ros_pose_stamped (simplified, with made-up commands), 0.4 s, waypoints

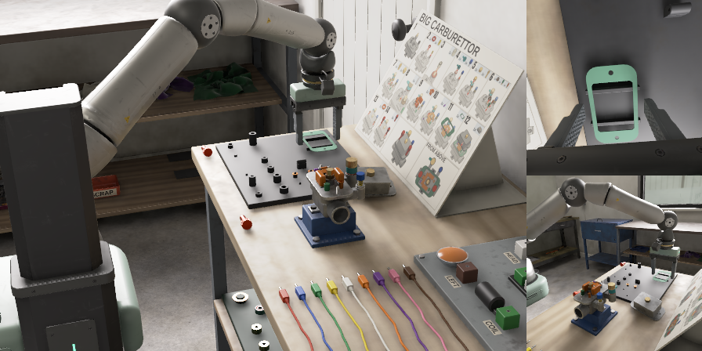R 383 -568 880, 0 1 -100, -1 100 1, 74. Camera -1285 -23 1649, 87 -22 -44, -26 -96 -3
pose: {position: {x: 0.3827, y: -0.5683, z: 0.8805}, orientation: {x: -0.003, y: 1.000, z: 0.003, w: 0.000}}
gripper: {position: 0.0737}

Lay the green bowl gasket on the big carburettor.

pose: {position: {x: 0.3822, y: -0.5678, z: 0.8807}, orientation: {x: -0.003, y: 1.000, z: 0.003, w: 0.001}}
gripper: {position: 0.0577}
